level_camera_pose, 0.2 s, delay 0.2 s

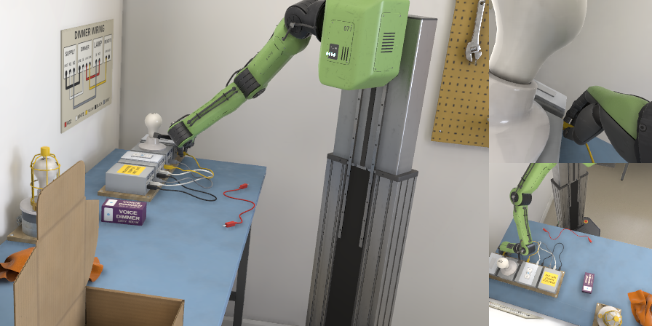R -170 657 2190, -5 86 50, 17 -49 86, 6, tips 14 35 124, 23 56 126, 6 57 125, -10 43 56. Base. Camera 701, 3 30 95, 100 -9 0
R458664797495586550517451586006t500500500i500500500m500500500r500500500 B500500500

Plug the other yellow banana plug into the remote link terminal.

R455664797495587549517452586000t505526489i498485494m500490495r500499501
